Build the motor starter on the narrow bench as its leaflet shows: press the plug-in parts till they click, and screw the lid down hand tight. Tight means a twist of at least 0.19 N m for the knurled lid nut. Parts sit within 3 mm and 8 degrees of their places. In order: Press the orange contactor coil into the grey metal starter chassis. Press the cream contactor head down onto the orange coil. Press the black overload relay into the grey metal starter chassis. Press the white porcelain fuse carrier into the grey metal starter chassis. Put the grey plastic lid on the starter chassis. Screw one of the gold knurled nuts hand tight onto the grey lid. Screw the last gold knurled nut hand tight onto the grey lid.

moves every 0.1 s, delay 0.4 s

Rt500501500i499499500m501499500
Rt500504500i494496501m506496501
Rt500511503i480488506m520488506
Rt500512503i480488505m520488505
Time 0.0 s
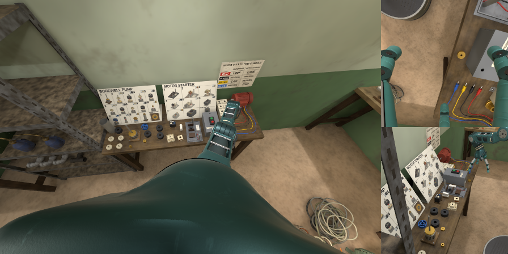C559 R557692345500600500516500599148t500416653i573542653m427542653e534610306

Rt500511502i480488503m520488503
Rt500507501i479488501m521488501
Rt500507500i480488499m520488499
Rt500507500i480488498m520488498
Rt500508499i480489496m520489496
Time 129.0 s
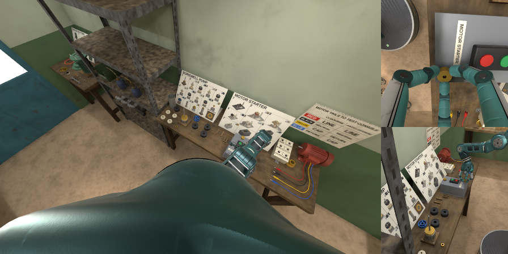C559 R584706316505600502592495539020t500482652i515509652m484509652e551621282

R500500499502558501500
R500500499501559500500
R500500499501559500500
R500500499500558500500
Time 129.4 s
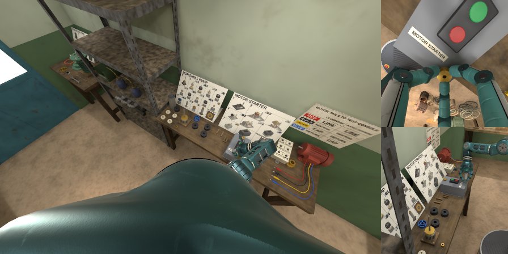C559 R584706316502600498589498454020t500482652i515509652m484509652e547629272

R499500499500556499500
R499500499500553499500
R499500500500543499500
R500500500500531499500
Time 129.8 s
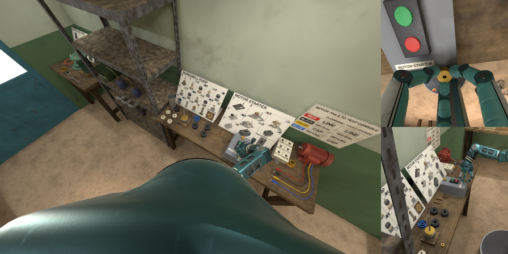C559 R584706315499600499522499402020t500482652i515509652m484509652e534639262

R500499500500518499500
hold
hold
hold
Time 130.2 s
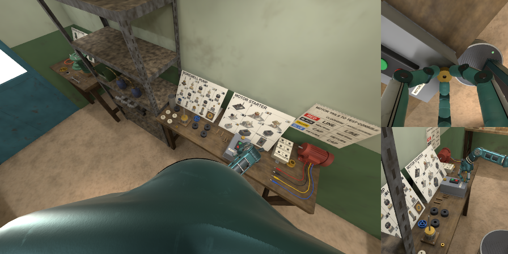C559 R584706315499600500448500414020t500482652i516509652m484509652e524642259

hold
hold
R499499499
hold
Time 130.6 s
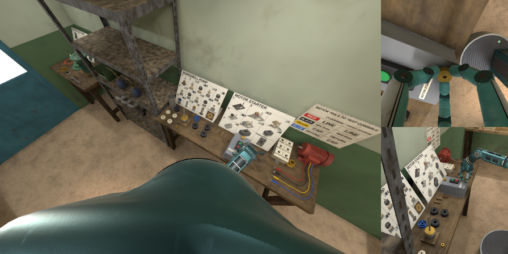C559 R584706316500600500435500424020t500482652i516509652m484509652e523643259

hold
R499498499500497500500t500506497i491495496m508495496
R499498499500490500500t500501499i498499499m502499499
R500499499500474500500t500499500i501500500m499500500
R500499499500459501500t500499500i501501500m499501500
R500499499500450501500t500499500i502501500m498501500
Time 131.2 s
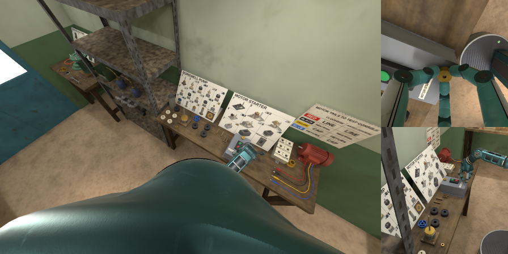C559 R584706315500600500436500423020t500482652i516509652m484509652e523643258

R500500500500445500500t500499500i502501500m498501500
R501500500500442500500t500498500i502501500m497502500
R501500501500440500500t500498499m498501500
R501499501499441500500i502501500
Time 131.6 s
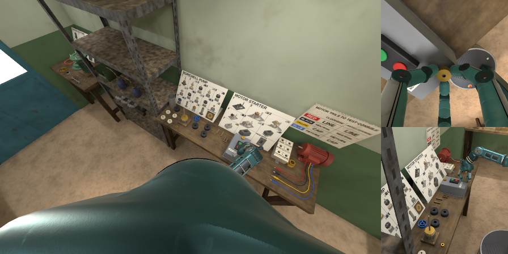C559 R584706315500600500467500406023t500479652i517510653m483510652e526642259

R500499500499441499500t500499500
R500499500499441499500m499501501
R500499500498441498500
R500499500499441498500m499501500
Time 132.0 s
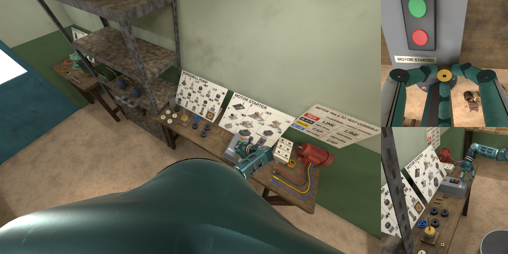C559 R584706315501600499558499419029t500477652i519511653m480511652e538637265

R499500500499441498500
R500499500499441498500i501500500
R500499500500441499500
R500500500499441500500
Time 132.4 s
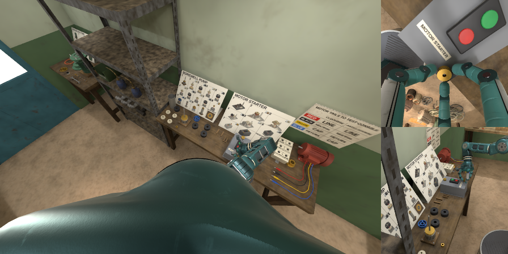C559 R584705315504600500600496493031t500476652i520512653m479512653e549627275

R500500500499441500500
R500500500498441500500
R500501500498441499500
R500501501498441499500
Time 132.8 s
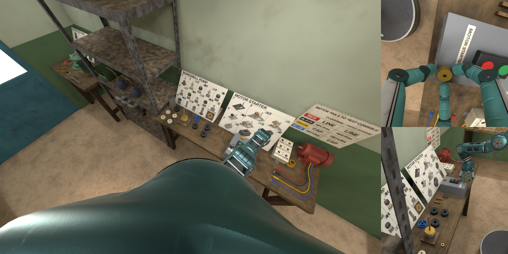C559 R584705315503600505568494573032t500476652i521512653m479512652e550621283

R500501501498441499500
R500500501498440498500
R500500500499441498500
R500500499500441498500
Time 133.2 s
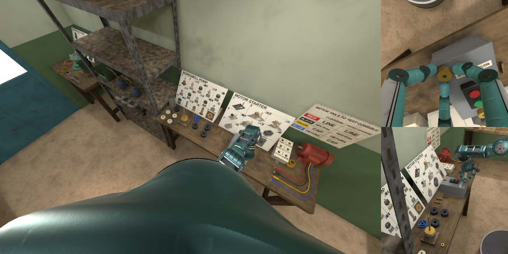C559 R584705315499600504499496600032t500476652i521512653m479512652e542626284

R499501500501441499500
R499501500501443499500
R500500500501446499500
R501500500502451500500
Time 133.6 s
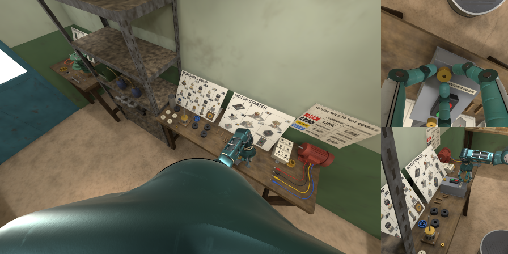C559 R584705315498600500422499562032t500476652i521512653m479512652e531635276

R501500500502460500500
R501499500501471499500
R501499500501485499500
R500500500
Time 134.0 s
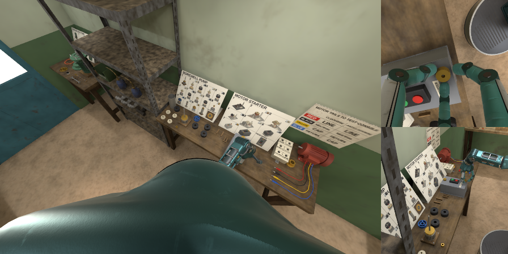C559 R584706315500600499404499473032t500476652i521512653m479512652e523642264

hold
hold
hold
hold
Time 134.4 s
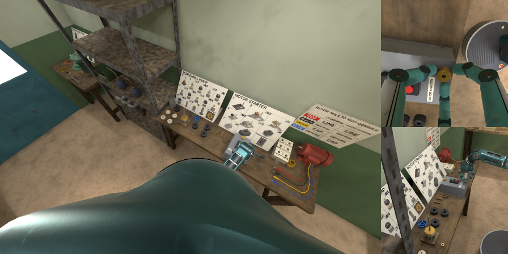C559 R584705315501600500419500442032t500476652i521512653m479512652e522643260

R500501500
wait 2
R500500500500501501500t500501500i498499500m501499500
R500500500499502501500t500505500i495497500m504498500
R500500500499503500500
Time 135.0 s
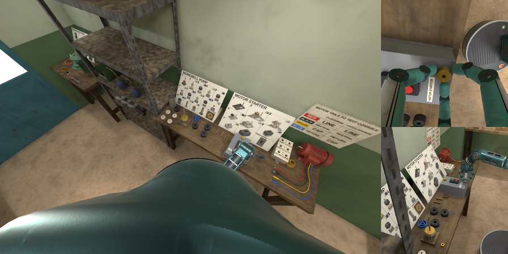C559 R584706315500600500419500442032t500476652i521512653m479512652e522643259

R500500501500503500500t500505500i495497500m504498500
R499500500500507500500t500502500i495497500m504498500
R499500500500514500500t500499500i499500500m504498500
R499500500500528500500t500504498i495497497m505497498
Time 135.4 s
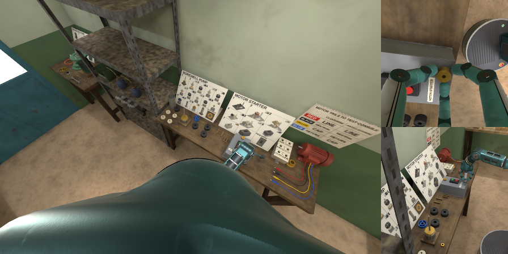C559 R584706315500600499418499443026t500479652i518511653m481511652e522643260

R499500500500542500500t500509496i490494494m509495495
R500500501499550500500t500513494i486492492m512493492
R501500501499556500500m512493493
R501500500500558500500m511493494
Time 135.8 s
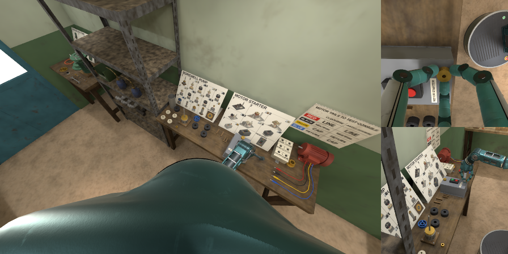C559 R584706315499600500409499458022t500479653i516509653m483510653e522643261

R501499500500559500500i488492493m511493494
R501499500500559501500m511493494
R501499500501559501500
R501499499502559501500
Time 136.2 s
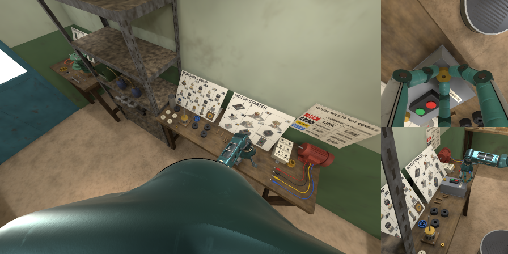C559 R584706315499600500406499533019t500481652i515508652m484509652e526640269

R500499499502559501500
R500498499502559501500i488492493m511492494
R500498499502560501500i488492494m511492494
R500499499502560500500i488492494m511492494
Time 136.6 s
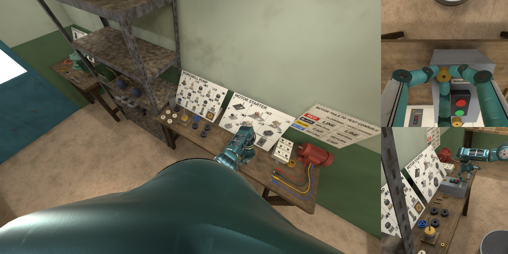C559 R584706315500600502465498594020t500481652i515508652m484509652e536631281

R500499499501559500500i488491493m511492493
R499499499501559501500i488491493m511492494
R500499499501560501500i488491493m511492494
R500499499501560502500i488491493m511492494
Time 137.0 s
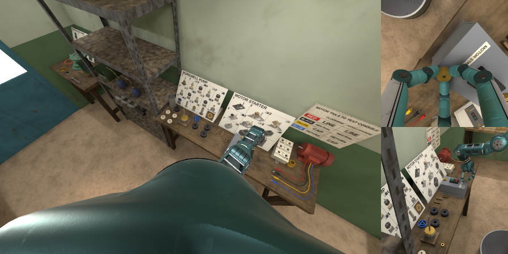C559 R584706315503600504550495586020t500481652i515509652m484509652e547622285

R500499499501559502500i488491493m511492494
R500500499502560502500i488490493m510492494
R500500499503560502500i488490493m510492494
R499500499503560501500i488490493m510492494
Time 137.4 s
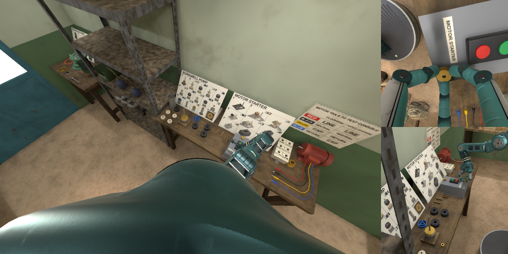C559 R584706315505600499598495517020t500481652i515509652m484509652e551622281

R499500499502560500500i488490493m510492494
R499500500502560500500i488490493m510492494
R499500500502560499500i488490493m510492494
R499500500501558499500i489490493m510492494
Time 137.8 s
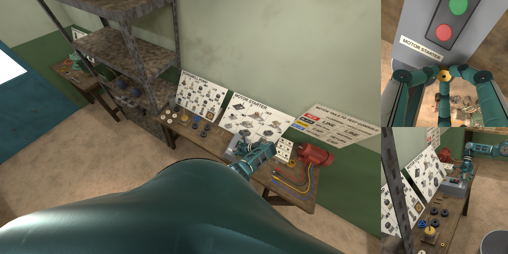C559 R584706315501600498576498435020t500481652i515509652m485509652e545631271

R499500500501555499500t500511495i489490493m510492494
R499499500501548498500i489490493m510491494
R500499501501536498500i489490493m509491494
R500499501501524499500i489490493m509491494
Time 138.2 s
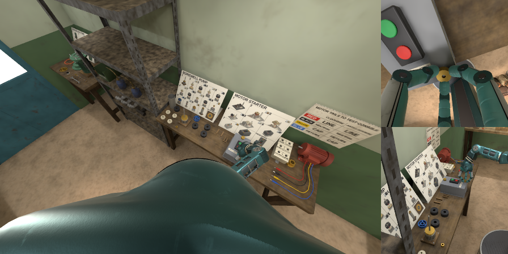C559 R584706315499600498498498400019t500481652i515509652m485509652e532640262

R500499501501512499500t500511496i491491495m508492496
Rt500508497i494492496m505494497
Rt500509497i494492496m505494497
Rt500509496i493492496m506493496
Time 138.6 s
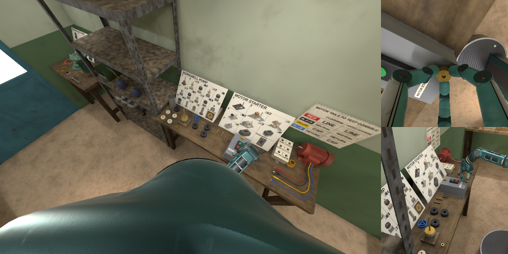C559 R584706315499600499440498420019t500481652i515508652m485509652e524642259

Ri493492496m506493497
Rt500508496i494493496m505494497
R500499500500497500500t500503499i497497499m502498499
R500499500500492500500t500499500i501500500m499500500
R500499500500478500500t500499500
R500500500500462500500t500498500i501501500m499501500
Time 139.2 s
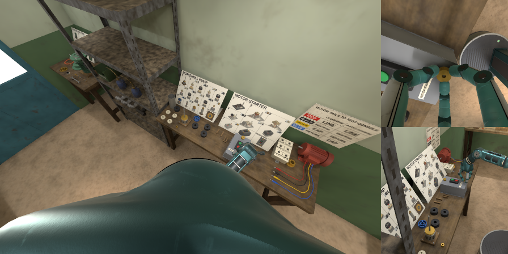C559 R584706315499600500435499424020t500481652i515509652m484509652e523643259

R500500500500451501500t500498500i502501500m498501500
R501500500501445501500t500497500i503502500m497502500
R501500500501442500500i503502499
R501499500500441500500i503502499
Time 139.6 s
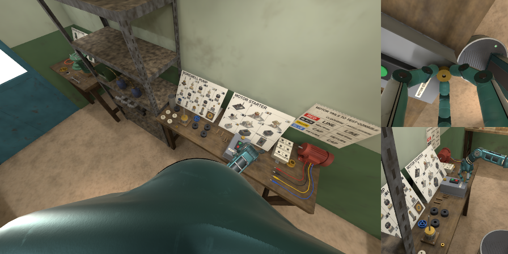C559 R584706315500600499448499415023t500479653i517510653m483510652e524642259

R501499501499441500500m499501500
R500499501499441500500
R499500500499441499500
R500499500499441498500
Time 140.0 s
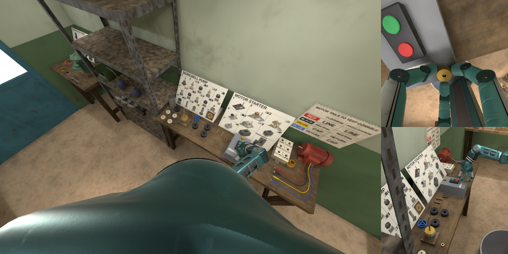C559 R584706315500600499524499403029t500476653i519511653m481511652e534639262

R500499499499441498500
R500499500499441498500
R499499500499441499500
R500499500499441499500
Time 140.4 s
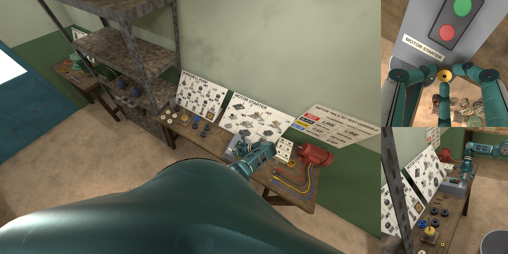C559 R584706316502600500590498457032t500476653i521512652m480512652e546630272

R500500500500441500500
R500500500499441500500
R500500500499441500500
R500501500498441500500
